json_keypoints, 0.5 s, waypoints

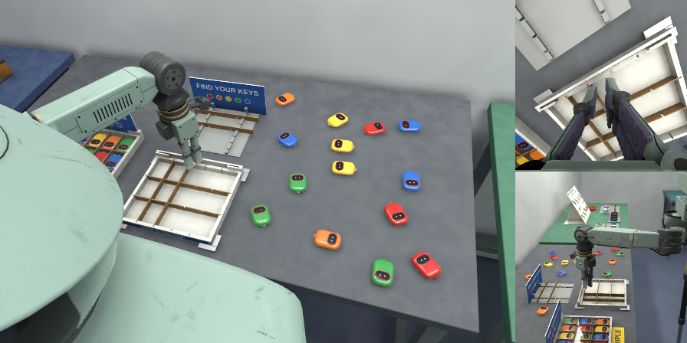R 664 209 60, 0 0 -100, -51 -86 0, 12. Base. Camera 117 -201 736, 60 26 -75, 30 -95 -9
{"arm": {"points": [663.9, 209.0, 179.8, 672.2, 222.4, 59.7, 655.7, 195.0, 59.8]}, "base": [0.0, 0.0, 0.000]}

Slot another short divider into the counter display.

{"arm": {"points": [780.1, 181.2, 179.1, 795.7, 186.3, 59.1, 765.2, 176.8, 59.0]}, "base": [-0.1, 0.1, 0.000]}
